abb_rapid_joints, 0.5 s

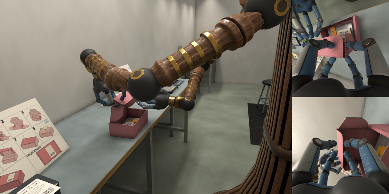R joints 43 53 -132 109 -59 -89 -25, 660 -51 991, 99 6 12, 4 73 -68, 40, tips 0 -30 179, 29 0 179, 0 30 179, -29 0 179. L joints 35 60 -70 80 82 -92 -21, 741 101 1000, -14 -45 -88, -54 78 -31, 56, tips 0 40 177, 38 0 177, 0 -36 177, -36 0 176. Torso joints 433. Base. Camera 179 1040 1362, 36 -88 -31, -93 -36 -4
T_ROB_R: MoveAbsJ [42.9,53.1,-132.5,109.2,-59.4,-88.7,-25.0], vmax, fine, tool0;
T_ROB_R: g_MoveTo 39.6;
T_ROB_R: Set_thumb [0.0,-29.6,178.9];
T_ROB_R: Set_index [29.2,-0.1,178.8];
T_ROB_R: Set_middle [0.2,29.5,179.0];
T_ROB_R: Set_ring [-29.4,0.0,178.7];
T_ROB_L: MoveAbsJ [35.4,59.5,-70.4,79.7,82.3,-91.6,-20.7], vmax, fine, tool0;
T_ROB_L: g_MoveTo 56.4;
T_ROB_L: Set_thumb [0.0,40.2,177.3];
T_ROB_L: Set_index [38.0,-0.2,176.7];
T_ROB_L: Set_middle [-0.5,-35.9,176.5];
T_ROB_L: Set_ring [-35.6,0.4,176.5];
Set_torso [433.1];
Set_base [0.0,0.0,0.0];

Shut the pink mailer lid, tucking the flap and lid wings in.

T_ROB_R: MoveAbsJ [51.6,58.8,-131.4,125.0,-41.6,-81.4,-24.3], vmax, fine, tool0;
T_ROB_R: g_MoveTo 53.7;
T_ROB_R: Set_thumb [0.0,-36.0,178.9];
T_ROB_R: Set_index [36.5,0.0,178.7];
T_ROB_R: Set_middle [0.2,35.7,179.0];
T_ROB_R: Set_ring [-35.6,0.0,178.6];
T_ROB_L: MoveAbsJ [35.3,59.4,-70.6,79.6,82.0,-91.3,-20.9], vmax, fine, tool0;
T_ROB_L: g_MoveTo 54.1;
T_ROB_L: Set_thumb [0.0,38.3,176.9];
T_ROB_L: Set_index [37.5,-0.3,176.6];
T_ROB_L: Set_middle [0.0,-35.8,176.6];
T_ROB_L: Set_ring [-35.6,0.4,176.6];
Set_base [-0.2,0.1,0.0];
